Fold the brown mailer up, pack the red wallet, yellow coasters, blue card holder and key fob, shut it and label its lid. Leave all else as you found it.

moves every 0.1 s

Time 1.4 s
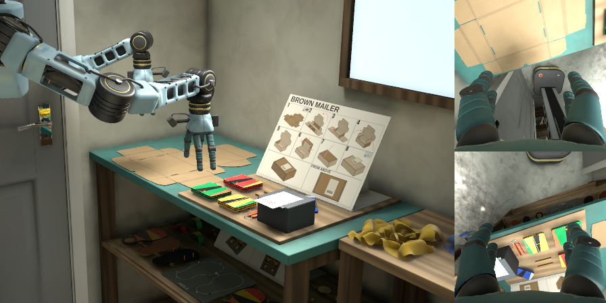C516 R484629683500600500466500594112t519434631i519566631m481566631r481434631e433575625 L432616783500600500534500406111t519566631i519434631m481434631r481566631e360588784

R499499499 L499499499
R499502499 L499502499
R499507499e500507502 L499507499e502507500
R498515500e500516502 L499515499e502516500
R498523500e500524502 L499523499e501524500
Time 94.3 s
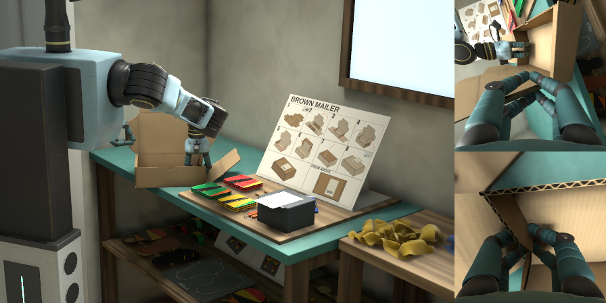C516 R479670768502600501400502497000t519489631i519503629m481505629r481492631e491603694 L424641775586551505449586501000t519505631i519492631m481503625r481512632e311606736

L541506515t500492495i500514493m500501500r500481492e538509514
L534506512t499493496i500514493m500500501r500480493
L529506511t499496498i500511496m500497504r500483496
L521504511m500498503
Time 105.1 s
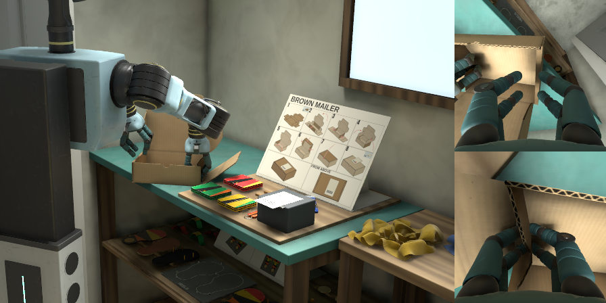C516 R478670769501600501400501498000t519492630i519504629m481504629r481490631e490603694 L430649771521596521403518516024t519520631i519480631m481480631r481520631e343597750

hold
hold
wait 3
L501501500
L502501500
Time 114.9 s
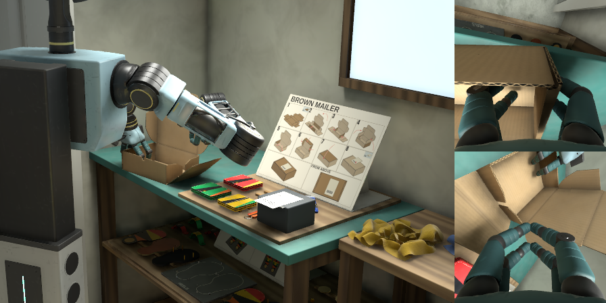C516 R479635761476567571478425563000t519494631i519507631m481506630r481494631e512609651 L424669800518597516426502567043t519530631i519470631m481471631r481530631e353598750

R511494449499495500500t500503499m500497499
R512499461499488500500
R512505473498483500500t500502499i500496498m500498499r500504498
R511508481498479499500t500498499i500500499m500501499r500500499
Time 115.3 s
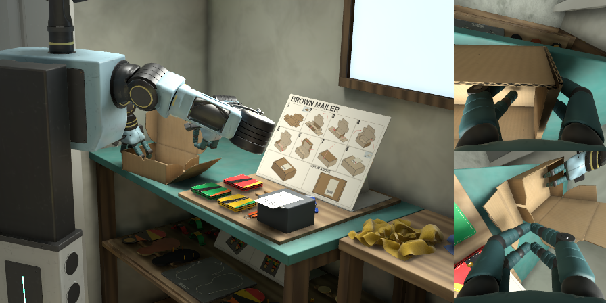C516 R483635747467568566469426560000t519494631i519507631m481507631r481494631e518597637 L424669800518597516426502567043t519530631i519471631m481471631r481530631e353598750

R511509484498478499500t500494500i500506500m500505500r500495500
R510509485498477499500t500493500i500507500m500506500r500493500 Li500486502
R509508486499479500500m500505501
R507507488499482500500
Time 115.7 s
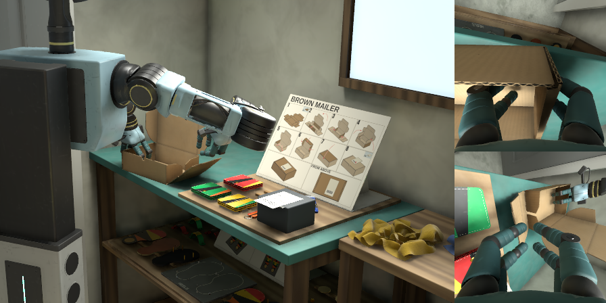C516 R487638741452569554454427551010t519487631i519513631m481512631r481488631e518595636 L424669800518597516426502567043t519530631i519470631m481471631r481530631e353598750

R505505492499487500500
R502503496499492500500 Li500486502
hold
Ri500499500
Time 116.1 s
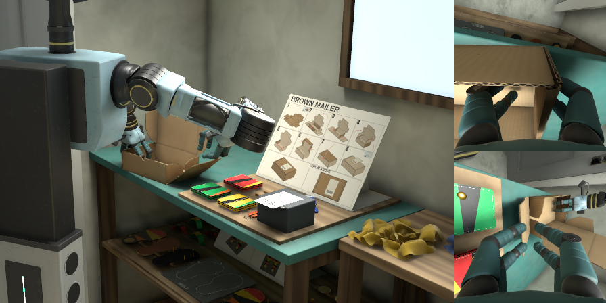C516 R487639740447569549449428547011t519487631i519513631m481513631r481487631e518596637 L424669800518597516426502567043t519530631i519470631m481471631r481530631e353598750

Rt500501500m500499500r500501500 Li500486503
hold
hold
Li500485503
R501501501
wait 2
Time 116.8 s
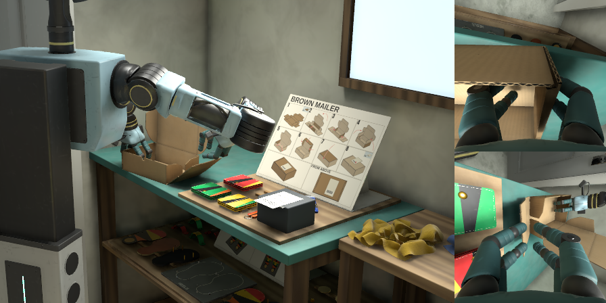C516 R488640740447569549449428547009t519487631i519513631m481512631r481488631e518596637 L424669800518597516426502567043t519530631i519470631m481471631r481530631e353598750

hold
R505514497i500499500m500499500 Li500485502
R510528493t500503499i500494498m500494498r500505498
R510542495500499500500t500502500i500498500m500499500r500502500
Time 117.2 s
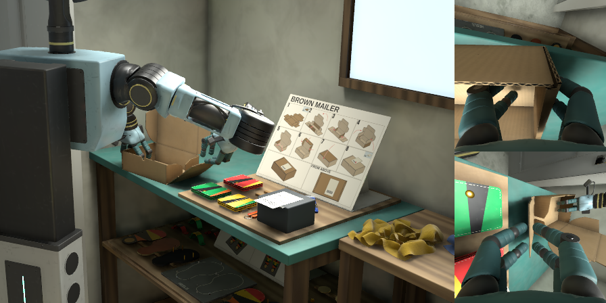C516 R490646738447569549449428547006t519489630i519510630m481510630r481490630e518597636 L424669800518597516426502568044t519530631i519470631m481471631r481530631e353598750

R504547499t500504499i500494498m500494498r500506498
R495540507t500499501i500502501m500502501r500498501e492519511
R487526512501500500500t500496501i500505501m500505501r500495501e493516512
R487510512502500501500
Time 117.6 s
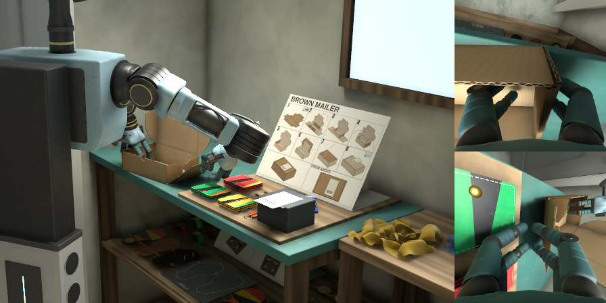C516 R489658740446569548449427546006t519489631i519510631m481510631r481490630e515604639 L424669800518597516426502568043t519530631i519470631m481471631r481530631e353597750

R489498510502501502500t500494500i500507501m500507501r500493501 Li500485502
R488489511503501503500m500505500
R485482515503500504500t500495500i500505500m500506500r500495500
R482481519504500504500i500504500r500496500
